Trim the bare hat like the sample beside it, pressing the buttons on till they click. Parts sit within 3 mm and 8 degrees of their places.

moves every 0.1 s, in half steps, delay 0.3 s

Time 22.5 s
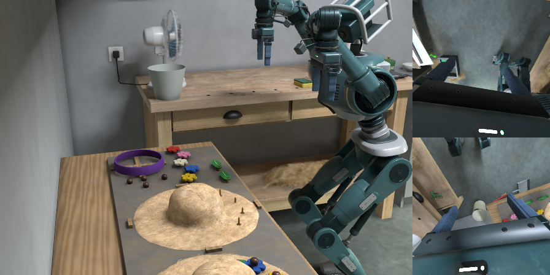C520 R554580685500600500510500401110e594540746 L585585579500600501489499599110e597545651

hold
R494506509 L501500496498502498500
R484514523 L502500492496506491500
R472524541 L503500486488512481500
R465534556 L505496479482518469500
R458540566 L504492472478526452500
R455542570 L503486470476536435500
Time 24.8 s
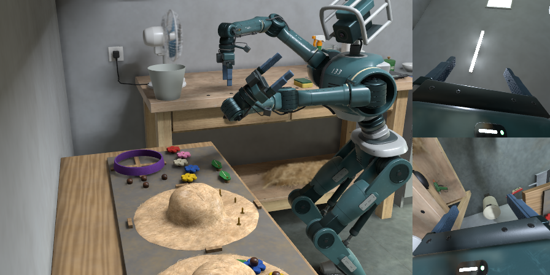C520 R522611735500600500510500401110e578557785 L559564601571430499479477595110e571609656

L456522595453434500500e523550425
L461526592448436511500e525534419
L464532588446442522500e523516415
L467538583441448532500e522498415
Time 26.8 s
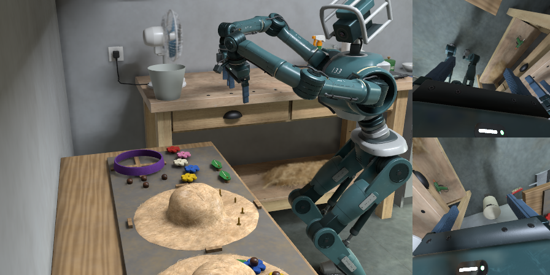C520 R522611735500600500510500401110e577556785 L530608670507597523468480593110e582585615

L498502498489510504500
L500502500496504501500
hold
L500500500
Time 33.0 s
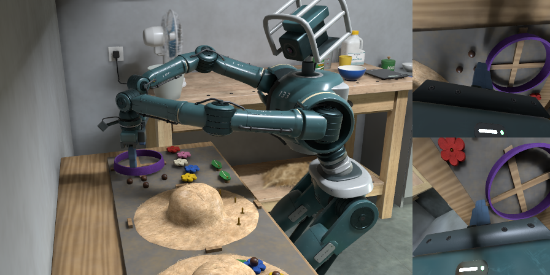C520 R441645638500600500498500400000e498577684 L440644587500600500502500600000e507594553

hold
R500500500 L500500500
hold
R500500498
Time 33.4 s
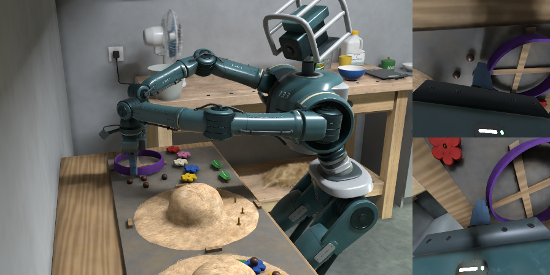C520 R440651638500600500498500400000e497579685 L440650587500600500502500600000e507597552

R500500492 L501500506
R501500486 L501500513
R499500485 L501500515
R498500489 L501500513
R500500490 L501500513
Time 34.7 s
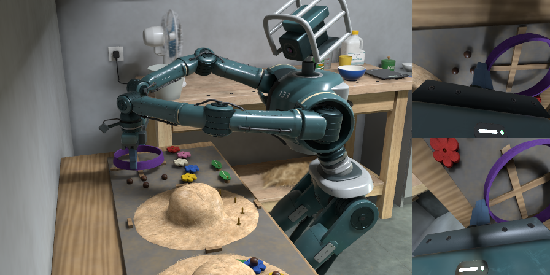C520 R441645635500600501497501400000e497577682 L440644589500600499503501600000e507594555

R595462481498510500500 L580462490502510500500
R607480479498510500500e537448535 L593482486502512498500
R611492480498510500500 L595492487502512498500
R604500483500510500500 L593498488502510498500
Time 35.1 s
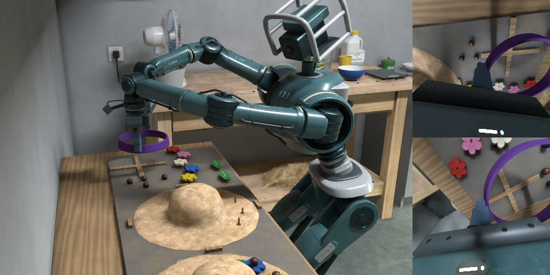C520 R449630634500600501492501400000e502567686 L446630588500600499508501600000e509587548

R596500483500508500500 L585498489500506498500
R573498488 L566498490500504498500e524492458
R547498490498502498500 L545498494
R524500495498502498500 L521500497500502498500
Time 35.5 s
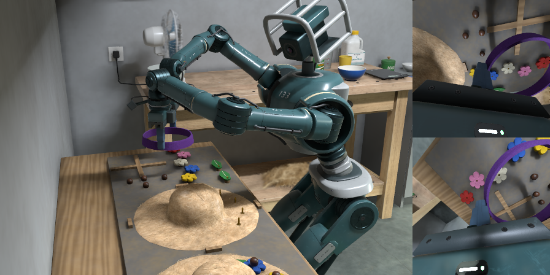C520 R472628630500600501485501401000e509557693 L465628585499600500515500599000e516586530

hold
hold
hold
hold
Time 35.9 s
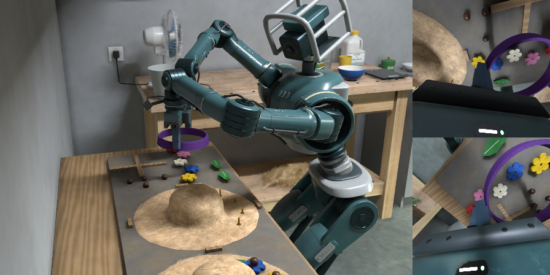C520 R483628628500600500483500402000e512554694 L475628584500600500517500598000e519585524

B500501500
B500502501
B500502501
hold
B499501500
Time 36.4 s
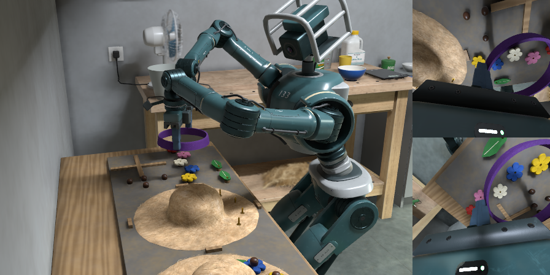C520 R483628628500600500482500402000e512554694 L475628583500600500518500598000e519585524

B499502501
hold
B500503501
B500503501
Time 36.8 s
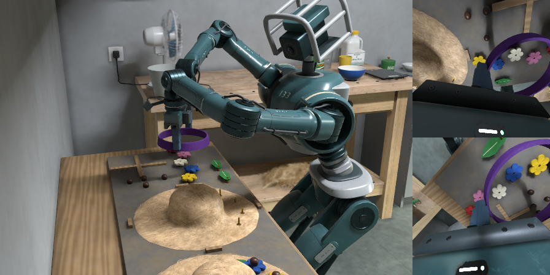C520 R483628627500600500483500402000e512554693 L476628582500600500518500598000e520585523

B500504501
B500505502
B500505502
B499506502
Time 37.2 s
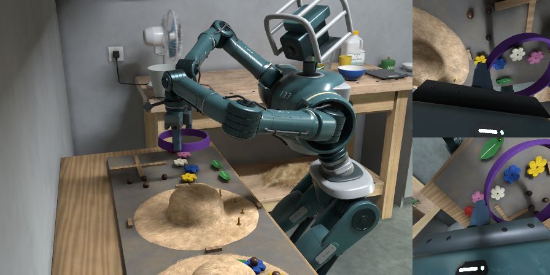C520 R483628626500600500483500401000e512554692 L476628581500600500517500599000e520585522

B499506502
B499507503
B500507503
B500508503
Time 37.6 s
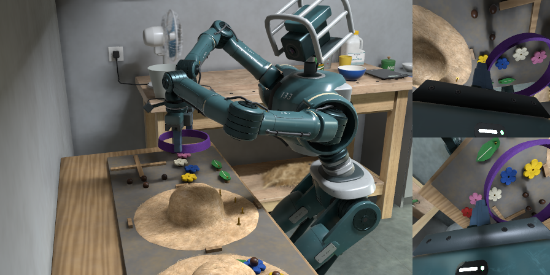C520 R484628623500600500483500401000e512554689 L477628578500600500517500599000e521585519

B499508503
B499509503
B499509504
B499509504
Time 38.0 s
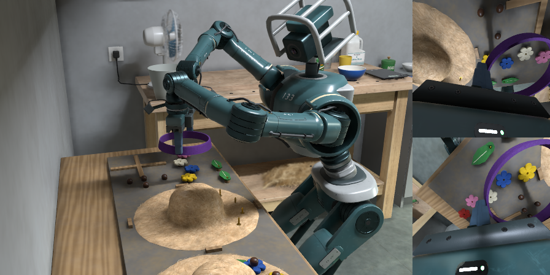C520 R484628619500600500484500401000e512554686 L478628574500600500516500599000e522585516

B499509504
B499510503
B499511504
B499511504
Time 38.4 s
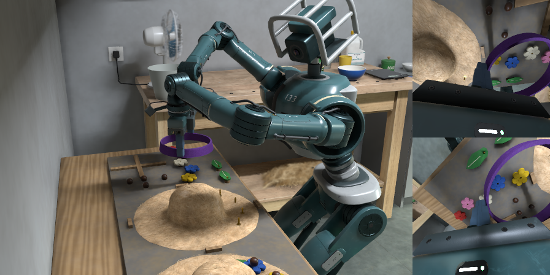C520 R485628614500600500485500401000e512554681 L479628569500600500515500599000e525585511

B499511504
B499511504
B499511504
B499511505
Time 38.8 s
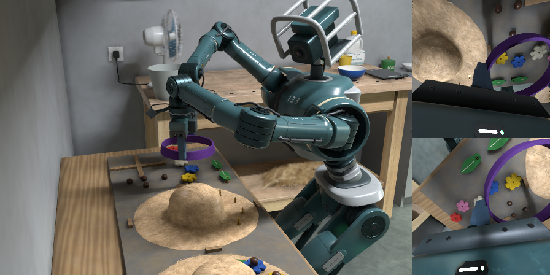C520 R486628608500600500487500401000e513554676 L481628563500600500514500599000e527585506

B499511505
B499511504
B499511504
B499511504
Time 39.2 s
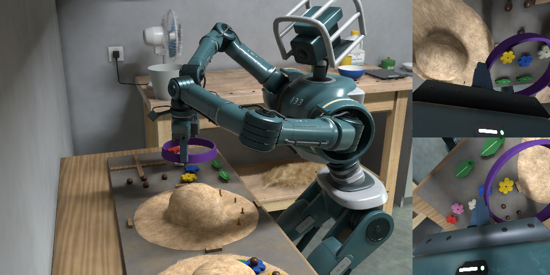C520 R487628602500600500488500401000e513554670 L482628557500600500512500599000e529585501

B499511504
B499511504
B499511504
B499511504
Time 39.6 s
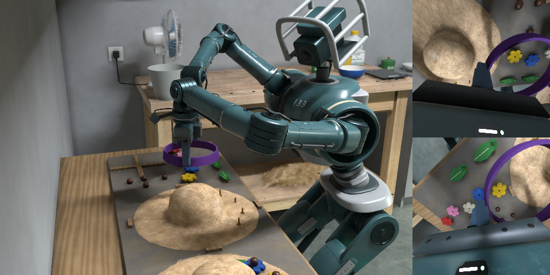C520 R489628596500600500489500401000e513554665 L484628551500600500511500599000e532585495

B500510504
B500510504
B499510504
B499509504
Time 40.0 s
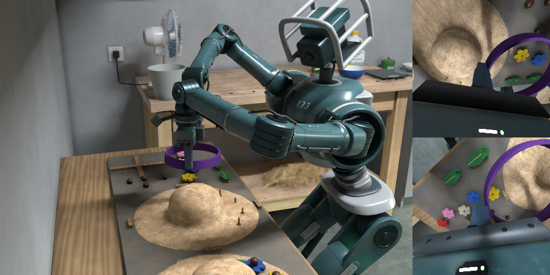C520 R490628590500600500490500400000e514554659 L486628545500600500510500600000e534585490

B499509503
B499508503
B499508503
B499508503
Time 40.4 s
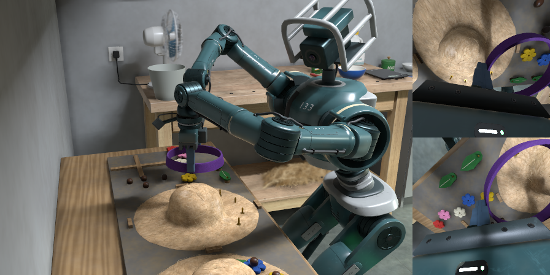C520 R491628585500600500492500400000e514554653 L488628540500600500509500600000e537585484

B500507503
B500506503
B500506502
B499506502
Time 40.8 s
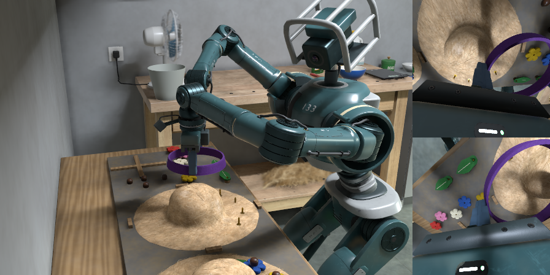C520 R492628581500600500492500400000e515554650 L489628536500600500508500600000e538585482

B499505502
B499504502
B500504501
hold
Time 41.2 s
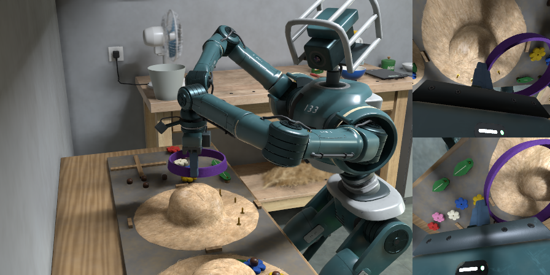C520 R493628578500600500493500400000e515554647 L490628533500600500507500600000e540585479

B500502501
B500502501
hold
hold
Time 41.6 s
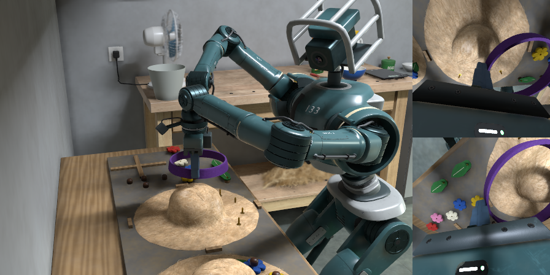C520 R493628576500600500493500400000e515554645 L491628531500600500507500600000e541585477

B499504502
B499512505
B498521508
B498527510
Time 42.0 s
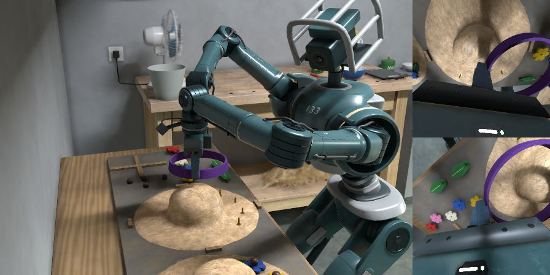C520 R493628576500600500493500400000e515554645 L491628531500600500507500600000e541585476

B497530511
B497529511
B497525509
B498518507
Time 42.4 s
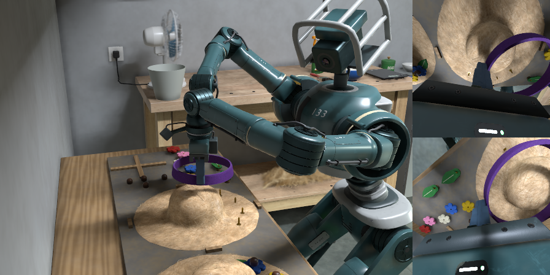C520 R496628564500600500496500400000e516554636 L495628519500600500504500600000e546585468

B499510504
hold
hold
hold
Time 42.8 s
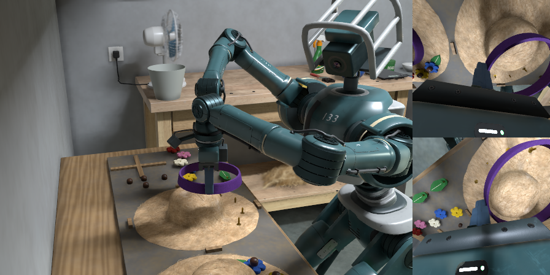C520 R500628552500600500498500400000e518554623 L500628507500600500502500600000e552585456

hold
hold
hold
R478506497 L480508498
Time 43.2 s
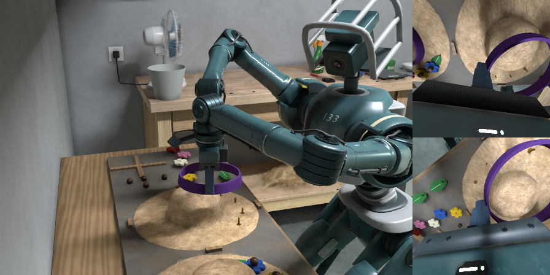C520 R500628552500600500499500400000e518554622 L500628507500600500502500600000e553585455

R459514493 L459516493
R451530491 L452530493
R459542491 L460542495
R475550492 L476552499
R489556495e487520487 L490558500
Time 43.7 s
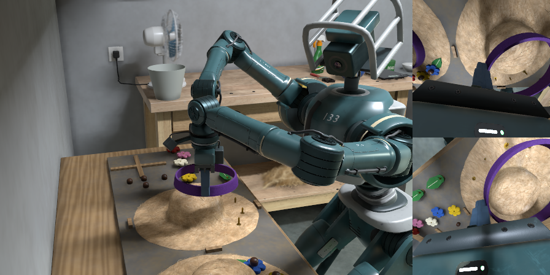C520 R496629552500600500498500400000e517556621 L496629506500600500502500600000e551586457

R498556500e490516490 L498558502
R502550500 L500552500
R502540502 L500540498
R499532504 L503532497
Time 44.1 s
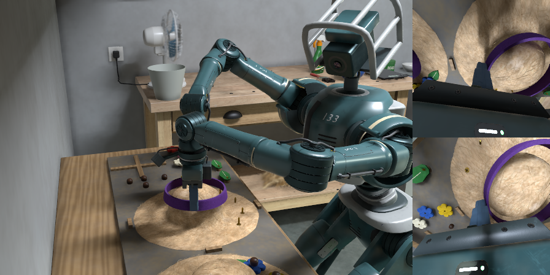C520 R490641551500600500498500400000e512562617 L490641505501600500502500600000e548592459

R499528504 L501528496
R501526506 L499526494
R501518504 L501516496
L500504498
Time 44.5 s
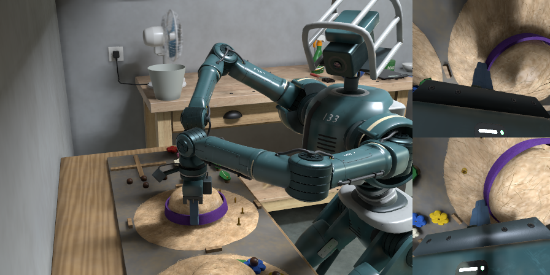C520 R490649551500600500499500400000e511565617 L490649505500600500502500600000e548595458

R500494508 L500494492
R499486514 L498486483
R498466516 L498468483
R501450515 L499450487
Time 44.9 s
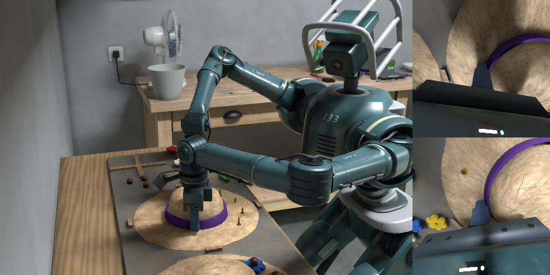C520 R490652552500600500498500400000e510566617 L490652504501600500502500600000e549597457

R502450511e515476516 L500450490
R501464506e512480509 L502462492
R500480502 L501482496
L500494500
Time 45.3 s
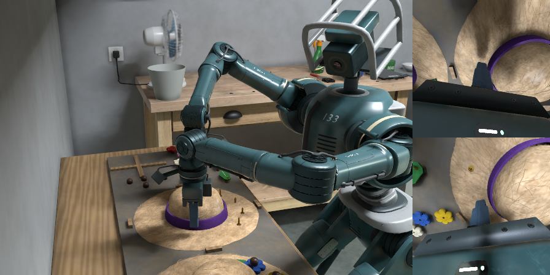C520 R490644555500600500498500400000e512562622 L490644501500600500502500600000e550593456

hold
hold
R512498517500514500540 L513490489500498500540
R525494536500532500540 L531480474500496500500
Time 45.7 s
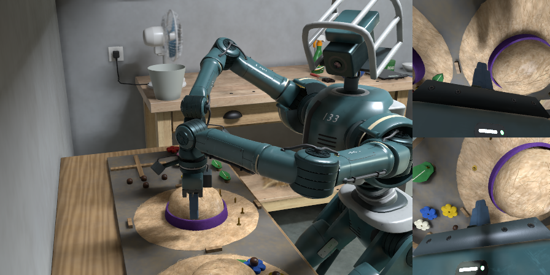C520 R490641556500600500499500400000e513561622 L490641500500600500502500600000e550592456

R534490551500552500540e518490555 L551466458500494500500
R537492556500564500537e514504567 L565462447500492500500
R536498557500572500500e516506565 L576460437500488500500
R537500556500576500500e517506561 L579462434500486500500
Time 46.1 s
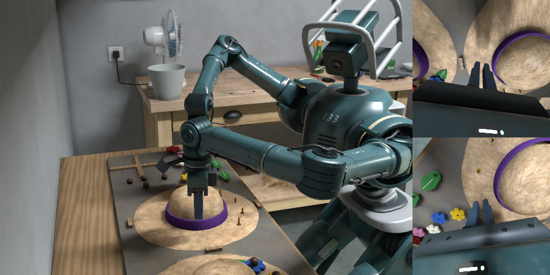C520 R494640562500600500477500403018e516559629 L496637496500600500499500600017e556591451

R537504554500576500500e518510557 L582468430500484500500
R535508553500576500500e515520561 L583474431500484498500
R535514553500572498500e512532562 L586480429500484498500
R535516553500566498500e513534560 L584486429500486498500
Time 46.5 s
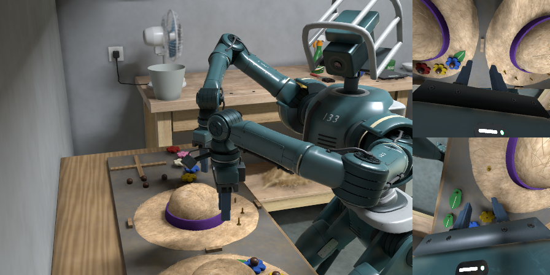C520 R501639572500600500435500424046e518560640 L510630484499600500491500600040e568589441

R531516546502550500500e516524549 L579492434498488500500
R525512534502534500500e514518536 L571496442498490500500
R514506520500516500500e508516520 L553500457500494498500
L533502471500496498500
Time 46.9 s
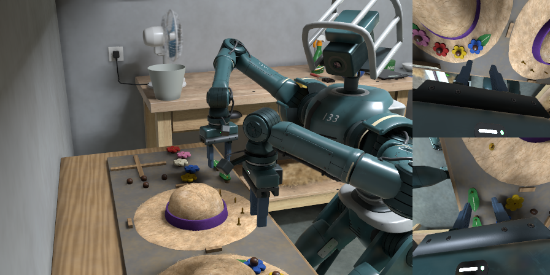C520 R509642584500600499407500464046e522566653 L528626469499600500480500598040e588590432

L516502485
hold
hold
hold
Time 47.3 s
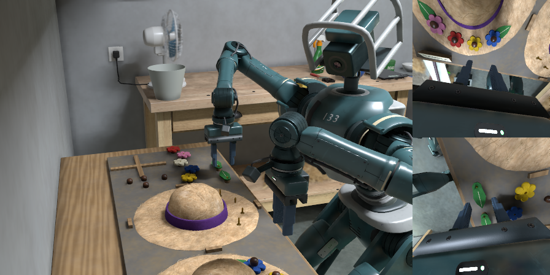C520 R511643587500600500403500474046e524569659 L538626461500600500476500597040e602593429

hold
R502516500
R506530501e490520500
R505536503e485532503
R503532503e487528501
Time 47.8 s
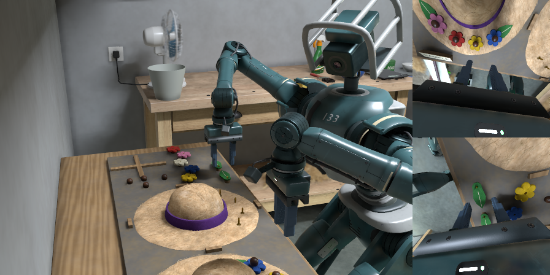C520 R511645587500600500403500474046e523569658 L539626461500600500476500597040e603593428

R502530500
R500526500
R500514500
hold
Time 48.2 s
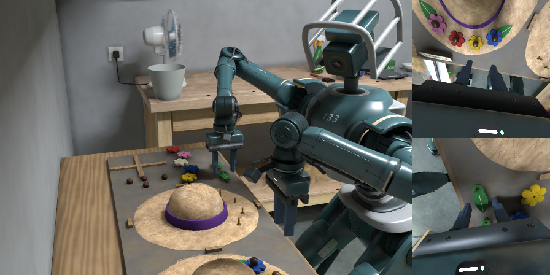C520 R512652588500600500403500474046e521574659 L538626461500600500476500597040e603593428

hold
R500500500
R500500500500500500482
hold
hold
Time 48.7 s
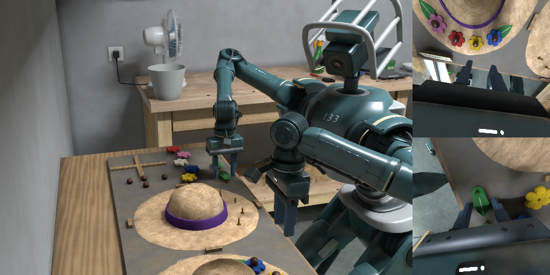C520 R512653588500600500403500474046e520575658 L538626461500600500476500597040e603593428

hold
R500498500
R500482500500498500500
R497464495500492500500
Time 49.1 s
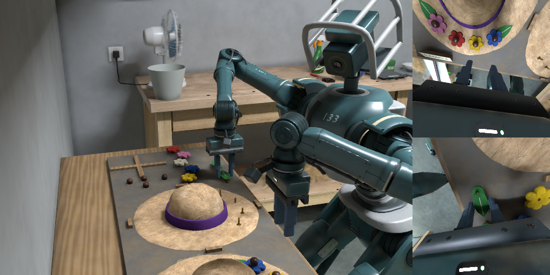C520 R512653588500600500403500474033e520575658 L538626461500600500476500597040e603593428

R488452479500476500500
R479452456500456500500
R468468435500440500500e470480436
R461488419500430500500e461488419
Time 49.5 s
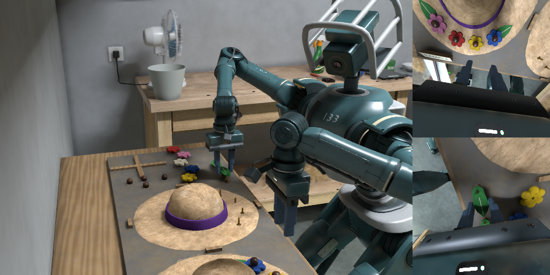C520 R512648587500600500405500470033e521574659 L539626461500600500476500597040e603593428

R458504415500430500500
R459512417500436500500
R468514435498454500500
R477512456498474502500
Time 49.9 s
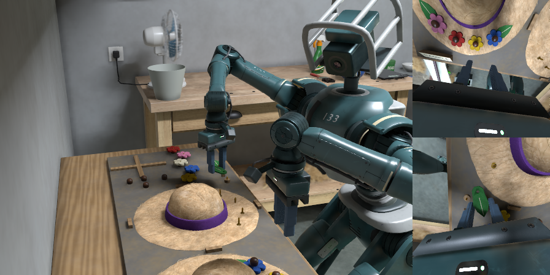C520 R505643572500600500427500431033e515570647 L538626461500600500476500597040e603593428

R488506479500488502500
hold
R500500500
hold
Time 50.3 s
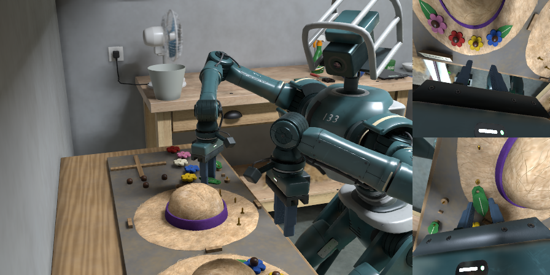C520 R498645560500600500450500413033e509573633 L538626461500600500476500597040e603593428

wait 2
R509508498500498500500
R515518495
R513522495
R507520497
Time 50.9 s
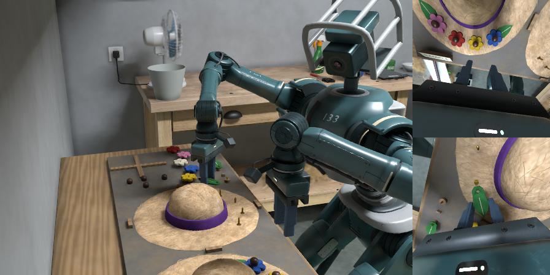C520 R498646560500600500451500413033e509573632 L538626461500600500476500597040e603593428

R502522500
R500524500
R500524500
R500522500e497504495
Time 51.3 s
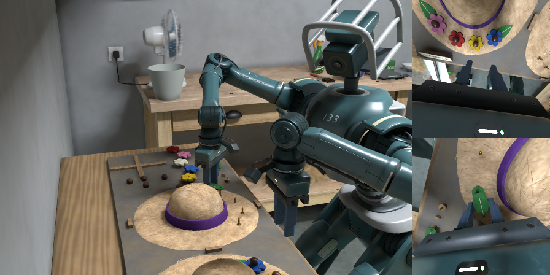C520 R501650559500600500452500412033e508574631 L538626461500600500476500597040e603593428

R500514500e498500498
R500506500
hold
hold
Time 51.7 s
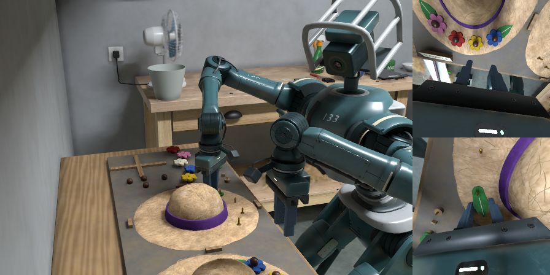C520 R501654559500600500452500412033e507576630 L538626461500600500476500597040e603593428

R500500500
hold
hold
hold
R500500500500500500514
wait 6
